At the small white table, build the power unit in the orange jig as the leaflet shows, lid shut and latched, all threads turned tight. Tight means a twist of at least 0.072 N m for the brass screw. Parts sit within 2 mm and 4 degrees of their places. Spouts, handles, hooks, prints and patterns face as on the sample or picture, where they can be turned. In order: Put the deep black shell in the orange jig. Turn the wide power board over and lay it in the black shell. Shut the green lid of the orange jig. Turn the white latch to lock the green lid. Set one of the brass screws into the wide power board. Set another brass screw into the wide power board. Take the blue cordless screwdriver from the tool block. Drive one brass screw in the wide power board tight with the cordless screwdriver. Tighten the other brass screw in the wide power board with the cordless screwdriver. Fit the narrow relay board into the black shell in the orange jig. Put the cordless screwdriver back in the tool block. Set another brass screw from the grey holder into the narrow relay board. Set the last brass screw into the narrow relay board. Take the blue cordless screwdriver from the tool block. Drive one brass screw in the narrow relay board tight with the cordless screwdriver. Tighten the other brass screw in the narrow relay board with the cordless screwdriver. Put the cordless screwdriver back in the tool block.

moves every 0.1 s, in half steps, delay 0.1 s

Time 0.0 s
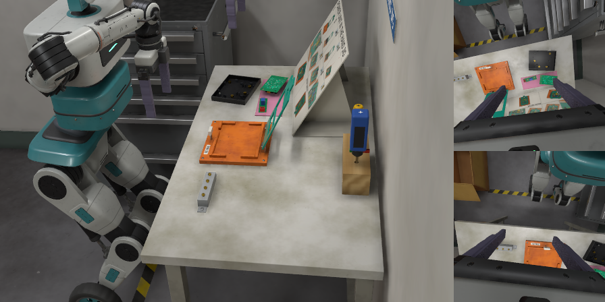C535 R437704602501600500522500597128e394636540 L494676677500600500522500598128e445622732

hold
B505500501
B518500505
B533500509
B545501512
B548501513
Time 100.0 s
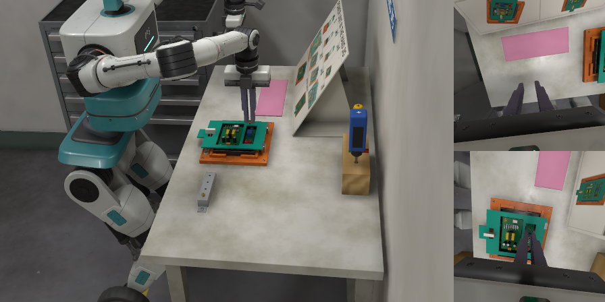C535 R500737622500600500599500484008e459653561 L493724701500600500484500401030e461645767

R500504500
hold
hold
hold
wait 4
R503510508500500504500
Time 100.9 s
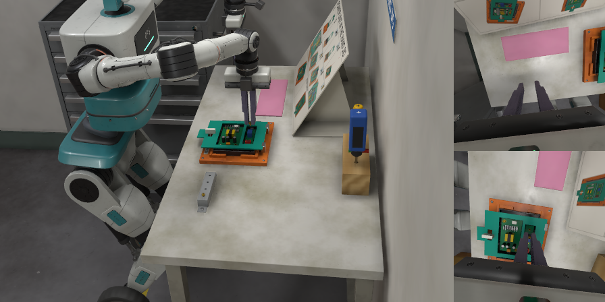C535 R500737622500600500599500484008e459653561 L493724701500600500484500401030e460645767

R503520514501500508500
R501522514503500508500
R501520508
R500518504500500502500
R500516502
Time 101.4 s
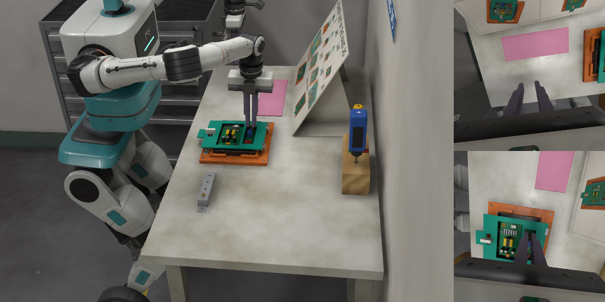C535 R500741624495600501599505484008e461656563 L493724701500600500484500401030e461645767

hold
hold
hold
R500504500
R500508500
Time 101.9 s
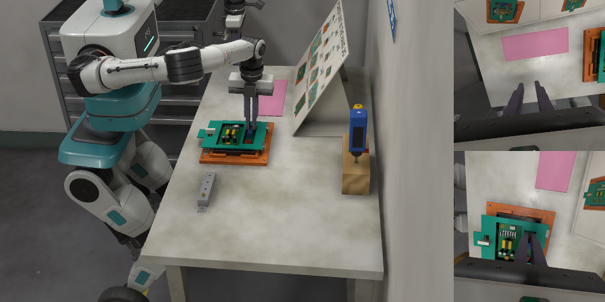C535 R500744625495600501599505484008e462658564 L493724701500600500484500401030e461645767

R500510500
R500508500
hold
R500502500
hold
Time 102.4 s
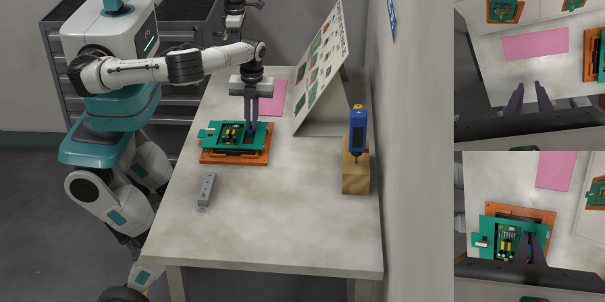C535 R500745625495600501599505484008e462658564 L493724701500600500484500401030e461645767

hold
hold
R500500500500500500503
hold
hold
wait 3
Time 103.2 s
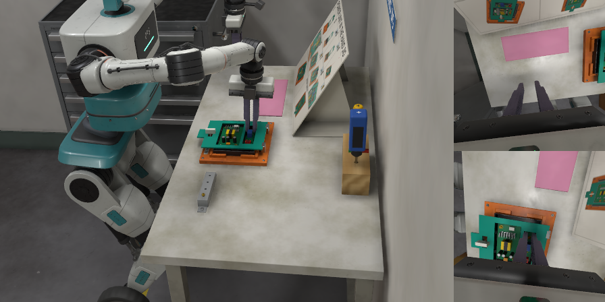C535 R500746625495600501599505484011e462659564 L493724701500600500484500401030e461645767

hold
R500484498
R497468492
R486464465
R470474434500500498500
R458486409
R451490397500500498500e430490412
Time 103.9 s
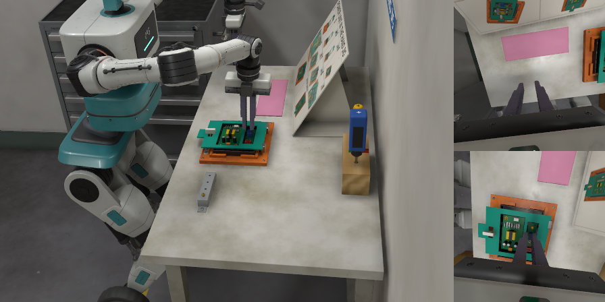C535 R497740617496600501599504484011e457655556 L493724701500600500484500401030e460645767

R449492393e420492415
R449490391e415500421
R449492391498500500500
R449492391498500498500
R449492391
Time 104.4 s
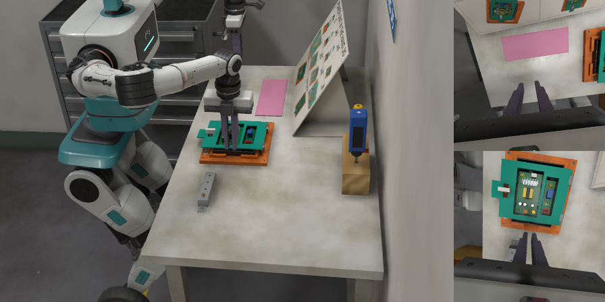C535 R483737587498600501599502484011e434655532 L493724701500600500484500401030e460645767

R451492391498500500500
R451492391498500500500
R451492395498500500500
R458494411
R467496430498500500500
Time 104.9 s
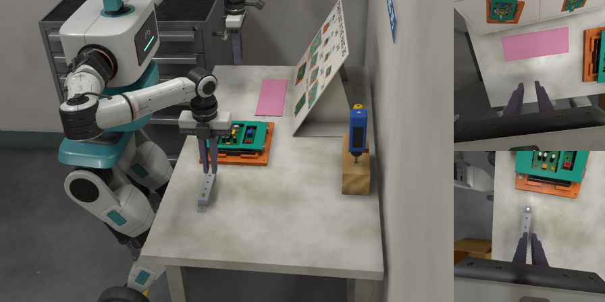C535 R470735558500600501599500484011e405665519 L493724701500600500484500401030e460645767

R481506455
R493514478
R499512492
hold
hold
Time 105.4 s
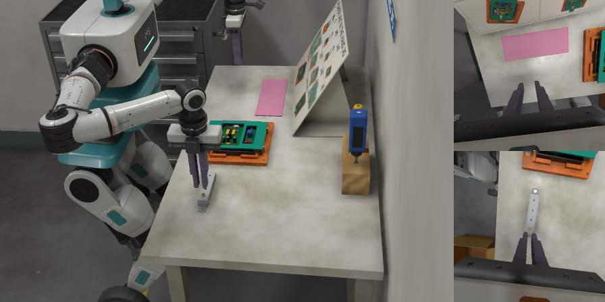C535 R465736547500600500599500484011e396670518 L493724701500600500484500401030e460645767

hold
hold
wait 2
R500510504500500500504
R501520508
R501526510
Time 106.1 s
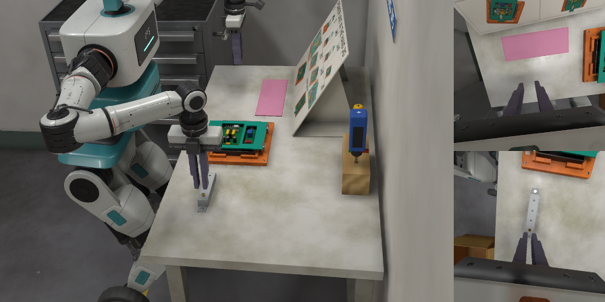C535 R465738547500600500599500484011e396670518 L493724701500600500484500401030e461645767

R503528510e508494501
R501526508
R500520504
R500518502
R500514500
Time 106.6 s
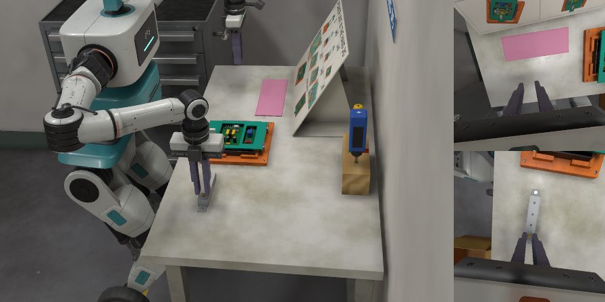C535 R466745549500600500599500484015e398669518 L493724701500600500484500401030e460645767

hold
R500502500
hold
hold
R500500500500500500497
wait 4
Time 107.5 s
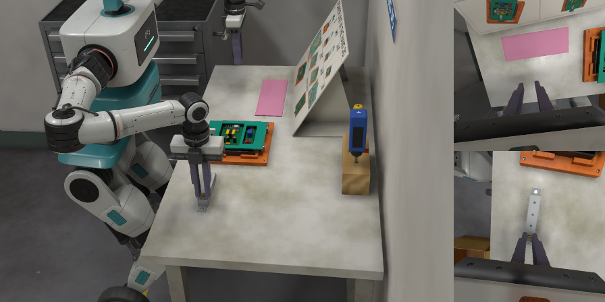C535 R466746549500600500599500484015e398670518 L493724701500600500484500401030e460645767

R500500500500500500497
hold
R500500500500500500497
hold
hold
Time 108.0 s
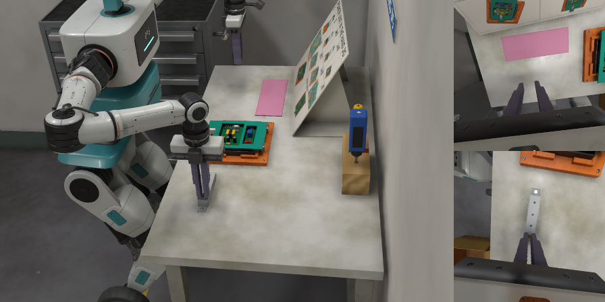C535 R466746549500600500599500484008e398670518 L493724701500600500484500401030e460645767

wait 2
R500490500
R502478502
R507462510
R511452521
R530456554
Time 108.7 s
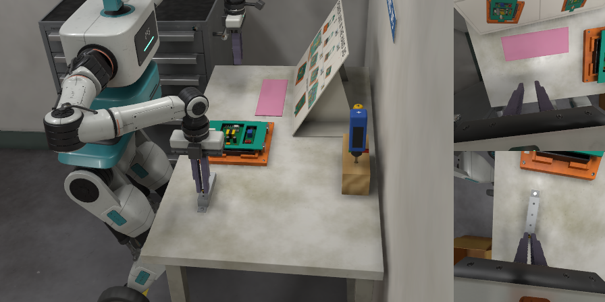C535 R466741550500600500599500484008e398669518 L493724701500600500484500401030e460645767

R548466589e588448520
R559470606e606444533
R559472608e607448545
R561484610e606456555
R562496612
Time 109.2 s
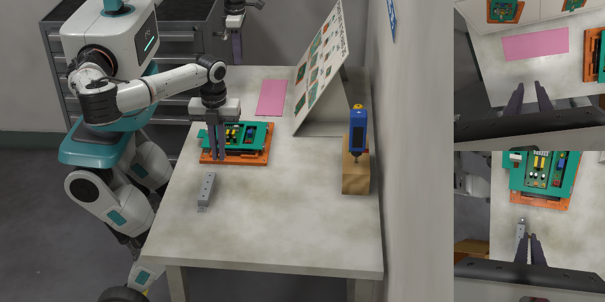C535 R480730576499600499599500484008e428654529 L493724701500600500484500401030e461645767

R562510612
R561518610
R552518595
R543518575e556500560
R529520546
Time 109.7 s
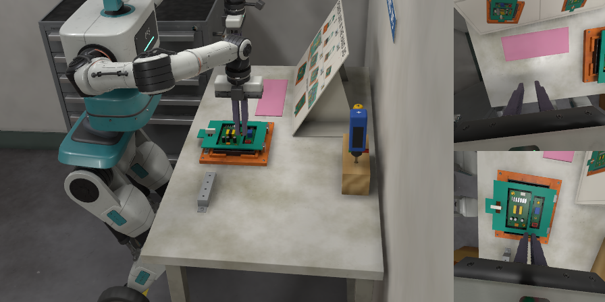C535 R495734605499600500599501484008e451652549 L493724701500600500484500401030e461644767

R513522521
R504514504
hold
hold
R500500500
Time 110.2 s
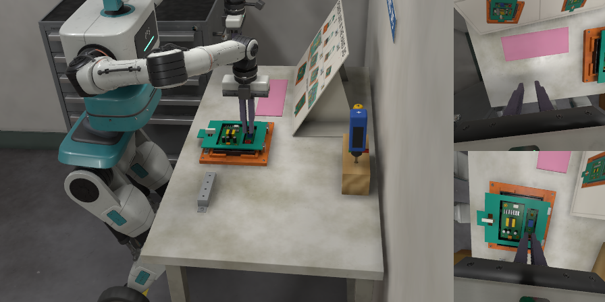C535 R498737610500600500599500484008e453653552 L493724701500600500484500401030e461645767

hold
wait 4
R500510506500500504500
R501520512501500508500
R501524512
R500520506500500504500
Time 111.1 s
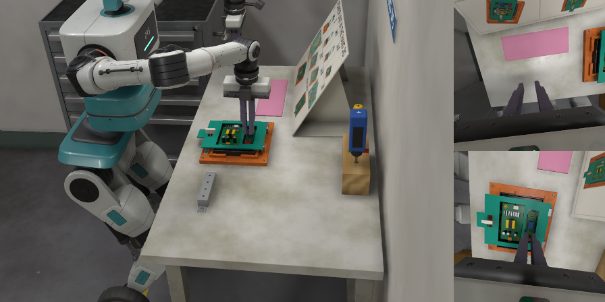C535 R498739611497600500599503484008e455654553 L493724701500600500484500401030e461645767

R500518502
R500514500
R500508500
hold
hold
